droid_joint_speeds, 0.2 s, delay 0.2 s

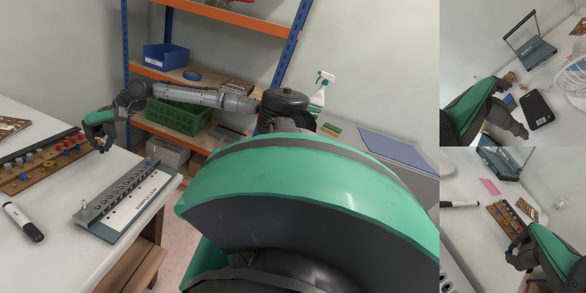R joints 94 92 -89 98 101 -44 -19, 525 -456 838, 5 1 -100, 94 34 5, 1, tips 15 33 124, 16 56 126, 7 44 66, -9 40 59, -21 40 53. L joints 104 53 -45 106 73 -108 41, 516 242 1132, 0 0 -100, -100 0 0, 96, tips 15 12 123, 21 -106 124, 4 -106 125, -13 -107 122, -28 -104 102. Torso joints 166. Base. Head -72 30. Camera 129 -86 1226, 15 -82 -55, -93 -31 22

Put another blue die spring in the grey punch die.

[0.39, 0.59, -0.47, 0.30, 0.16, -0.04, -0.42, 1.00, 0.000, 0.000, 0.000, 0.000, 0.000, 0.000, 0.000, 0.005, -0.009, 0.000, 0.000, 0.000, 0.000, 0.000, 0.000, -0.04, 0.02, -0.01, 0.02, -0.01, 0.03, 0.01, 0.00, 0.000, 0.000, 0.000, 0.000, 0.000, 0.000, 0.000, 0.000, 0.000, 0.000, 0.000, 0.000, 0.000, 0.000, 0.000, 0.010, 0.000, 0.000, 0.00, 0.00, 0.00]
